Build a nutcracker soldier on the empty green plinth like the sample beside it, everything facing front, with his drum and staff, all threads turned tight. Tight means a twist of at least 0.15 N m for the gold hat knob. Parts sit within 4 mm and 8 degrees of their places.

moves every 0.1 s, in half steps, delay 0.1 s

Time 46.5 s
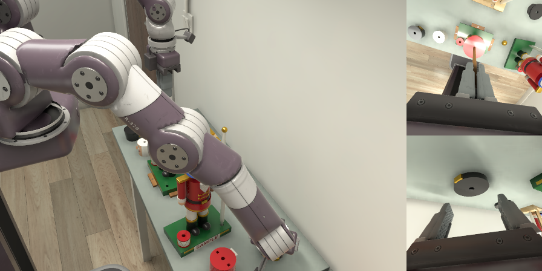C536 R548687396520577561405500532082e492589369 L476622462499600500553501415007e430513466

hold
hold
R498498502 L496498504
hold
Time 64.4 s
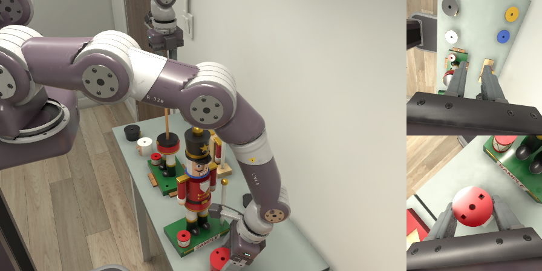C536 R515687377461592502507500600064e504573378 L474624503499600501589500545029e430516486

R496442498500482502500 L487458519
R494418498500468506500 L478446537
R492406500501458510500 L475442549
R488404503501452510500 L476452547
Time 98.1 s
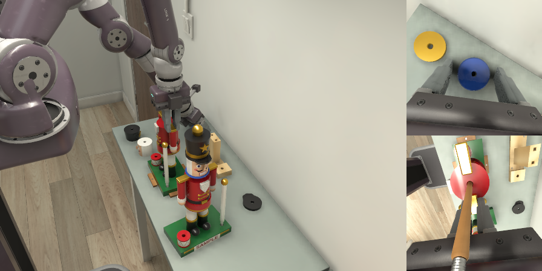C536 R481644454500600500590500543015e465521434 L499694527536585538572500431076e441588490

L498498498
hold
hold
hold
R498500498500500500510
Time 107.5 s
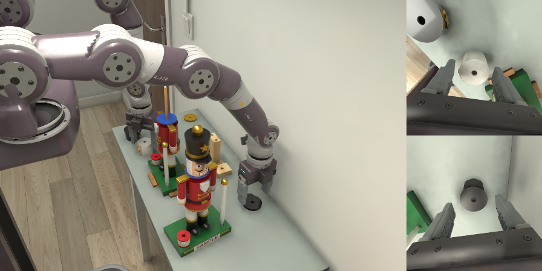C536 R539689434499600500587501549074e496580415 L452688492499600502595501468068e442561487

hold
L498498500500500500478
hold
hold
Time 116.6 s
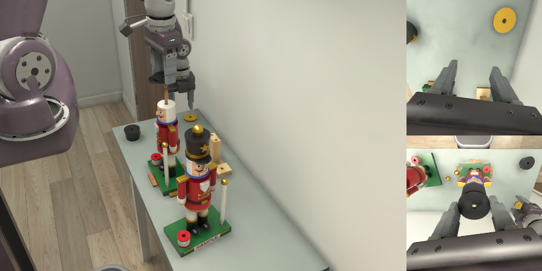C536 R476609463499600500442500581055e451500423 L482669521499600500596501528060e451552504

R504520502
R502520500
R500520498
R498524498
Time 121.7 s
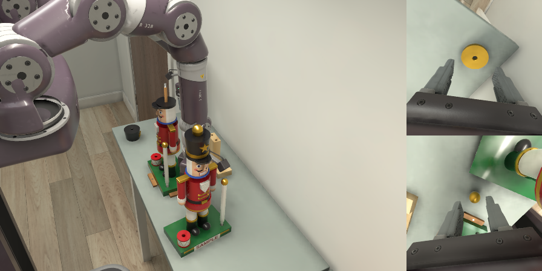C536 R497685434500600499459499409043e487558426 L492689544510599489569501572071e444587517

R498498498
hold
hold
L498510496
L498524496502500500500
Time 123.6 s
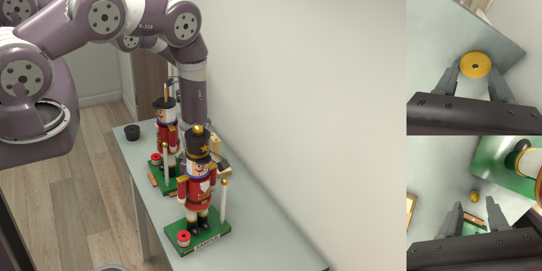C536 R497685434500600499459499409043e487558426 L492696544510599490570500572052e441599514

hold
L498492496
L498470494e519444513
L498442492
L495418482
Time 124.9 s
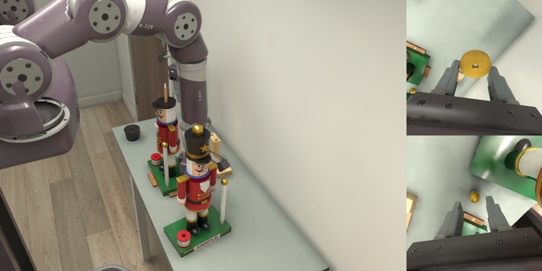C536 R497685434500600499459499409043e487558426 L488659522511599491569499572052e448543507

L486420415498500500500
L486420415
L486420415
L486420415
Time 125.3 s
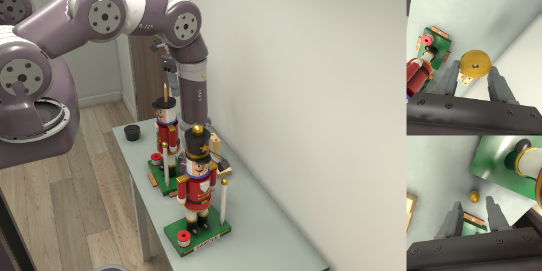C536 R497685434500600499459499409043e487558426 L485644507511599491569499572052e445525495

L486420415
L486420417
L488418415
L486418415
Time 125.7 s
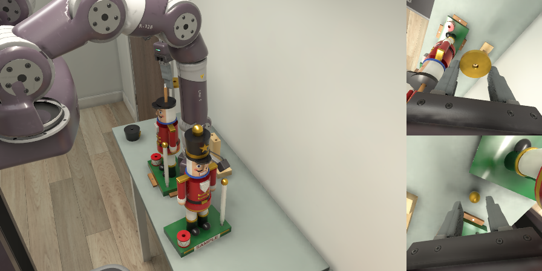C536 R497685434500600499459499409043e487558426 L482625487511599491569499572052e437511482

L486420415
L486422415
L486432417
L489476438496500500500
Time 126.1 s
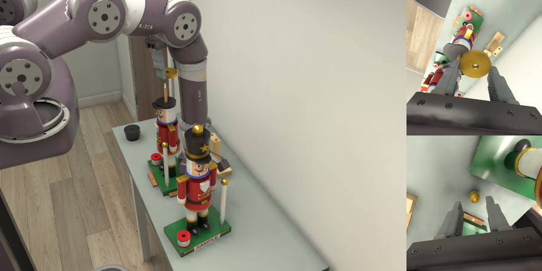C536 R497685434500600499459499409043e487558426 L479609470511599491569499572052e427500472

L494518462
L499524484
L500510496500500500500
hold
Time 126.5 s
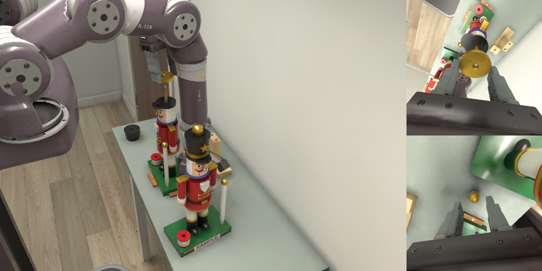C536 R497685434500600499459499409043e487558426 L478609461511599490569500572052e426499468

L496498498
hold
L500506498
L502518500502500500500
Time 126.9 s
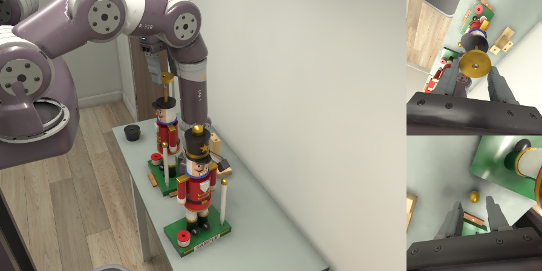C536 R497685434500600499459499409043e487558426 L478609460511599490569500572052e426499468

L500520500
L498518500
L498520500
L498526500
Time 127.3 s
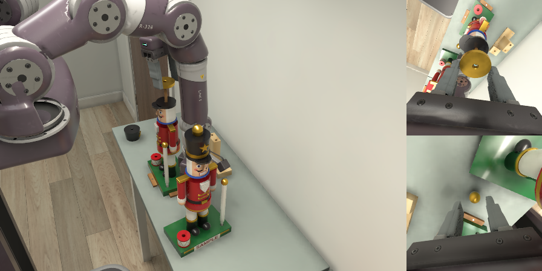C536 R498685434500600499459499409043e487558426 L478613460510599491569500572052e429501467

L498542500
L498554500
L498548500
L498530500
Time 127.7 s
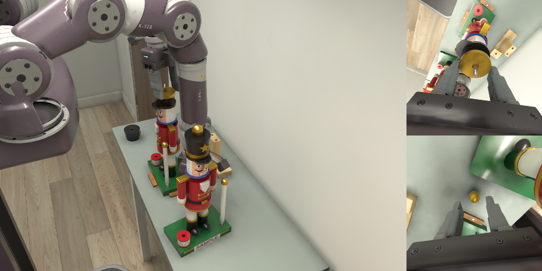C536 R497685434500600499459499409043e487558426 L478622461510599491569500572052e434506467

L498512498
L496504498
hold
hold
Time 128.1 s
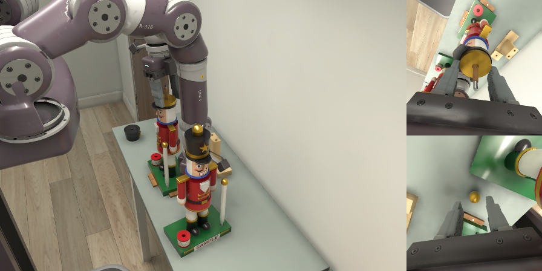C536 R497685434500600499459499409043e487558426 L479626461511599491569499572052e436509467

hold
hold
L498500500
hold
L498500500
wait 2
L498500500500500500510
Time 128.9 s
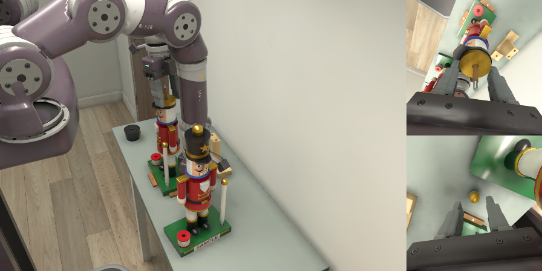C536 R497685434500600499459499409043e487558426 L479626461511599491569500572052e436509467

hold
L498500500
hold
L498484498
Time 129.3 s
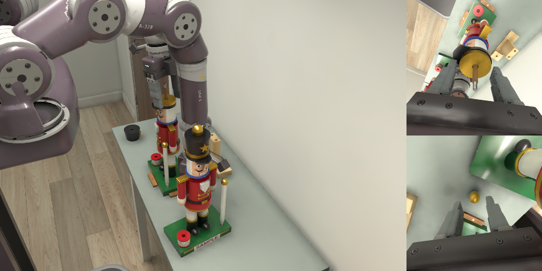C536 R497685434500600499459499409043e487558426 L479626461510599491569500572062e437509467

L496458498
L487452513502492504500
L470470536505478512500
L455506554505466520514
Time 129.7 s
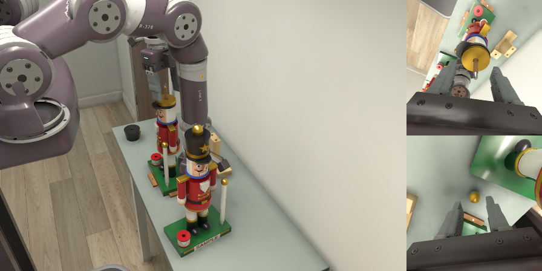C536 R497685434500600499459499409043e487558426 L478620462510599491567500574062e433505468

L449540567507458524500
L446562573507456524500
L444570573507456522500
L444570571505456520500
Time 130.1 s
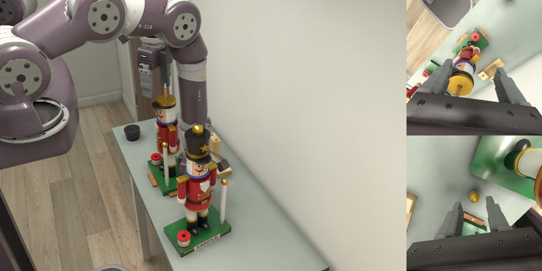C536 R497685434500600499459499409043e487558426 L468626475496600496544505590076e436508474

L442570571505456518500
L441570569507456516500
L443570569507456514500
L447568569505458512500
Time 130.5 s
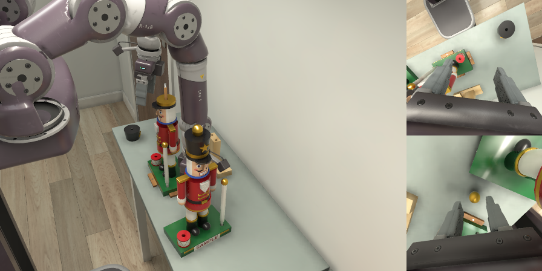C536 R497685434500600499459499409043e487558426 L458639488485599496517507598076e442519485

L446570571505456510500
L447570567506456506500
L449574563506456504500
L457582554506456502500
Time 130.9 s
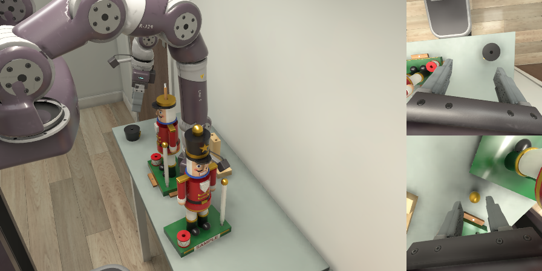C536 R497685434500600499459499409043e487558426 L445656504478597492480503598076e444532501

L468594542506456502500
L479590527506462500500
L489574513506470498500
L496548504504480496500
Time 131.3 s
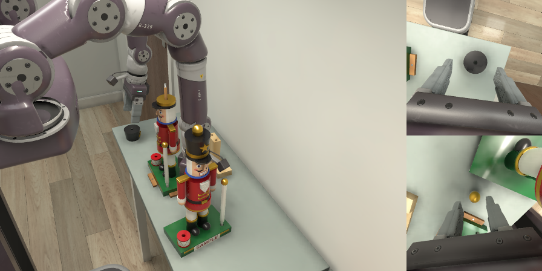C536 R497685434500600499459499409043e487558426 L439672513479597489454500589076e442549513

L498520498
L498504498502498500500
L498498498502500500500
hold
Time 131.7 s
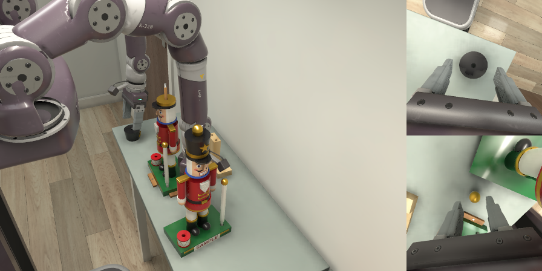C536 R497685434500600499459499409043e487558426 L438681514482598488444500583076e442555515

hold
L500516498
L500532498500498500500
L500536498
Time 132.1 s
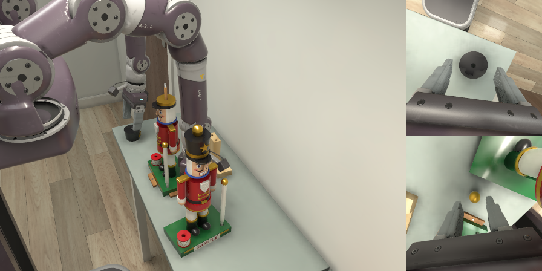C536 R497685434500600499459499409043e487558426 L438682514482598489444499583076e442556515

L500532498
L498526498
L498518500
hold
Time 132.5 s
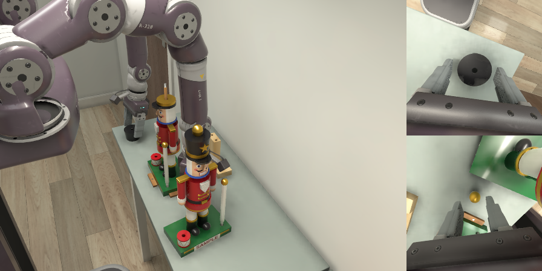C536 R497685434500600499459499409043e487558426 L438689514482598488443499582076e442564515

L500500498
L500498498500500500477
hold
hold
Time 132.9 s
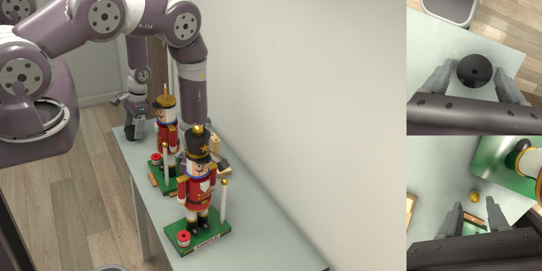C536 R497685434500600499459499409043e487558426 L438691514482598488443499582074e442565515

L498498498
hold
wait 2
R506474504 L500470498500510500500
R515448511 L500440496500522500500
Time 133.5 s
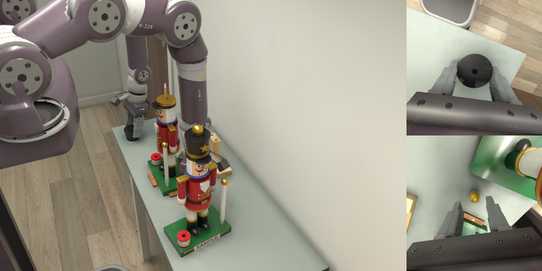C536 R497684434500600499459499409043e487558426 L438690514482598488444499583057e442565515

R531430518 L504418492500538500500
R545426518 L505410486500552500500
R558428497 L513406479500560500500
R565436471 L517404471500564502500
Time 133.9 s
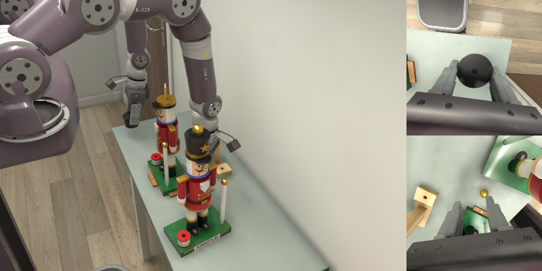C536 R504672437500600499459499409043e486547426 L439675513480598493466499594057e443550510

R565448447 L526402461500570502500
R565454435 L533402450498574502500
R562460427 L537408444498574502500
R562464427500500500500 L539410440500574502500
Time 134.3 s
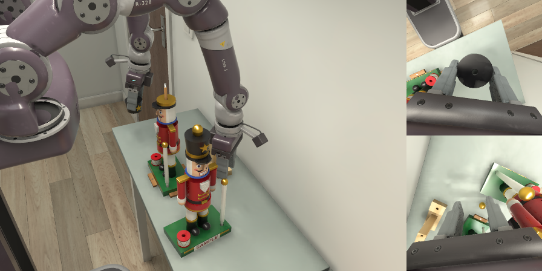C536 R518660429500600500459499409043e491539415 L445655505479598504515499599057e444531497

R560466427 L543412438500574502500
R555468431 L543414438498574502500
R541488446 L543414438498574500500
R528508465 L543414438498574500500
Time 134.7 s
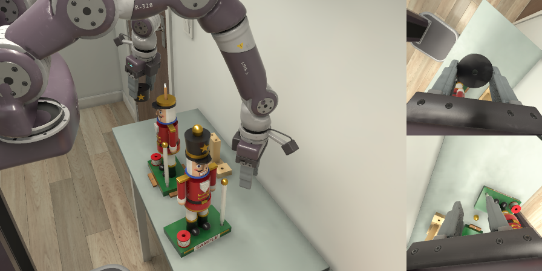C536 R532653412499600500459500409043e495536403 L455635491484598515569500572057e440515480

R511512483 L543414438498574502500
L545412438500574502500
L543414438500572500500
L543412438498574500500
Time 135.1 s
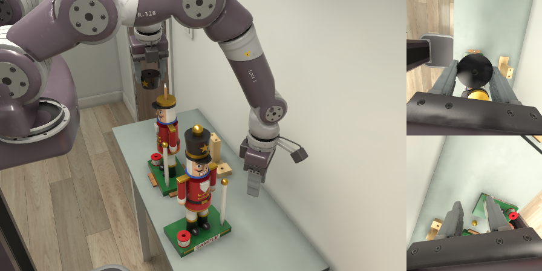C536 R535655409499600500459500409043e497539400 L465616478494598521596500526057e432503468

L545414436498574500500
L545424436500572500500
L533470450500560500500
L521516471498544500500
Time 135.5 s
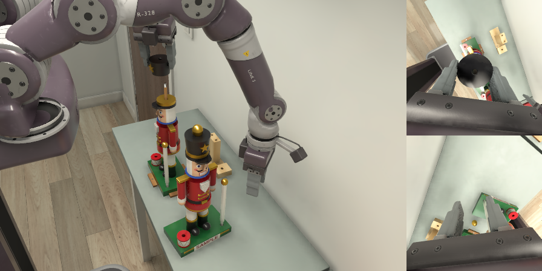C536 R535655409500600500459500409043e497539400 L475601465505598521597500475057e423496463

L509524488498524500500
hold
hold
hold
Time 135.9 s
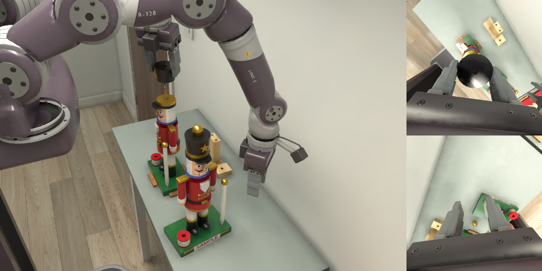C536 R535655409500600500459500409043e497539400 L477604463508598519592501460057e425497461

hold
R498498500
hold
R500498502 L498498502
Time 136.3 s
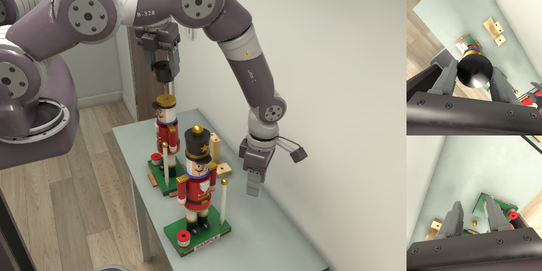C536 R535655409500600500459500409043e497539400 L477604463508598519592501460057e425497461

L496498502
hold
hold
hold
L496508500502506500500
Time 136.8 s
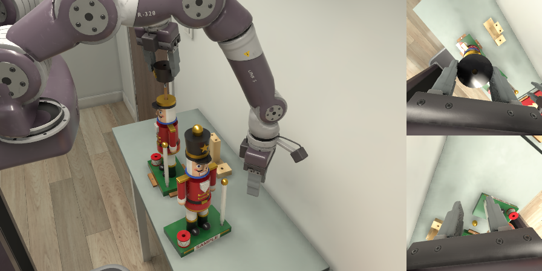C536 R535655409500600500459500409043e497539400 L477604463508598519592501460057e425497461

L496516498502510500500
L496518496
L498516498
L498518500
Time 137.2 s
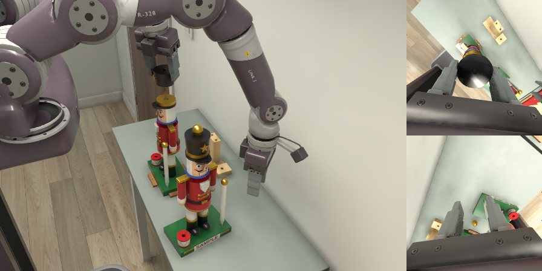C536 R535655409500600500459500409043e497539400 L476608462508598520590501457057e426498460

L496522502
L496534502
L498546500
L498540500
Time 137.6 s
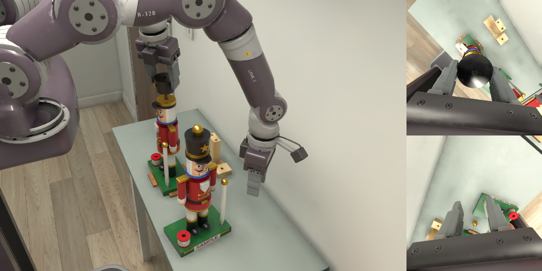C536 R535655409500600500459500409043e497539400 L476613462508598520590501457057e430501460

L496528500
L496512500
hold
hold
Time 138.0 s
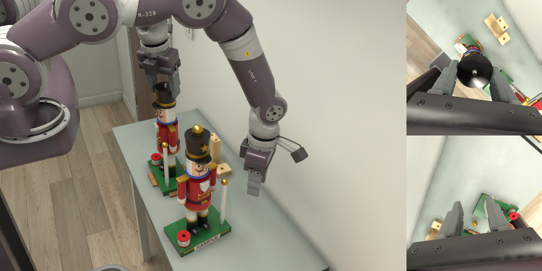C536 R535655409500600500459500409043e497539400 L476619462508598520590501457057e434505459

hold
L498498502500500500510
R494498504
R481496519500498500500
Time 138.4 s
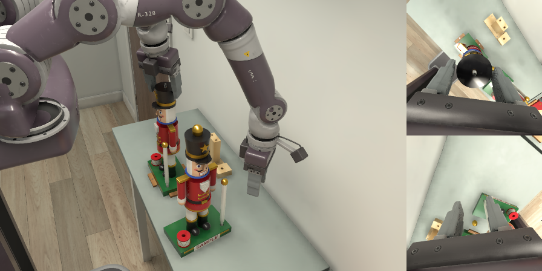C536 R535655409500600500459500409043e497539400 L476619462508598520590501456067e434505459

R464496538500496500500 L496494500
R447510561500494500500 L494472500
R436528575500492500500 L492448506
R428540580500490500500 L484448533492500502500
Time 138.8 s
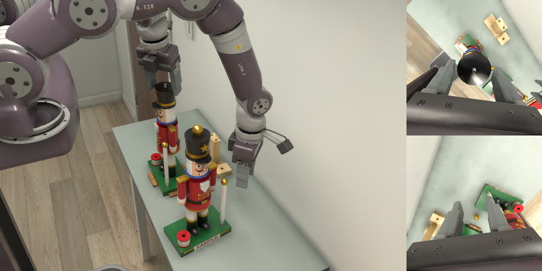C536 R529656416500600500461500408043e495537405 L476617462508598520590501457067e432503459

R426542578500490500500 L471464562486500507500
R424552570500490500500 L462482584480500509500
R425562556502492500500 L459494590481500511500
R426574532502492500500 L462500580482500509500
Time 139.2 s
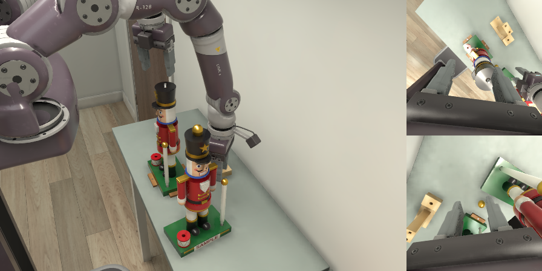C536 R512667433500600499469499405043e490543419 L470609476504600509590500456067e426497468

R430580510500490500500 L471500560486500507500
R446570493500492500500 L483500529494498504500
R461554484502494500500
R481528487
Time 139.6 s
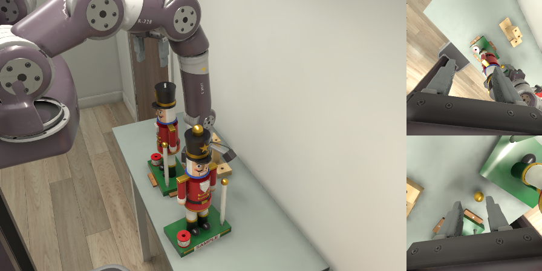C536 R499682435500600498474498403043e487555427 L466609486500600500590500457067e424496477

R494508492 L498498498
hold
hold
R496518500500500498500
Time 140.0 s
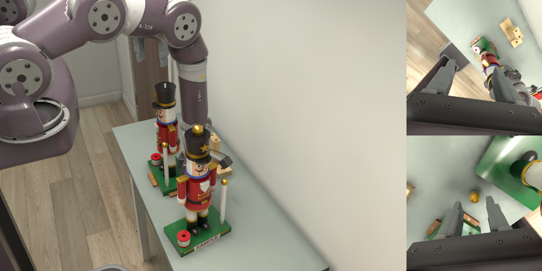C536 R497685434500600499475499403043e487558426 L466609486500600501590501457067e424496477

R494540500
R494548498
R498542498
R498528500
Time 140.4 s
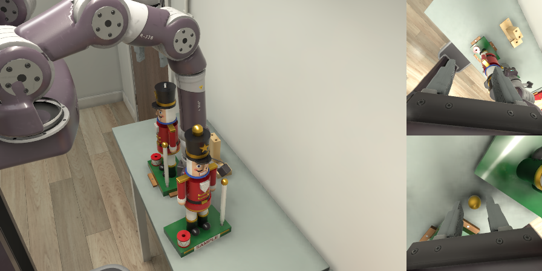C536 R497692434500600499475499403043e486565427 L466609486500600501590501457067e424496477

R498514500
R500504500
hold
hold
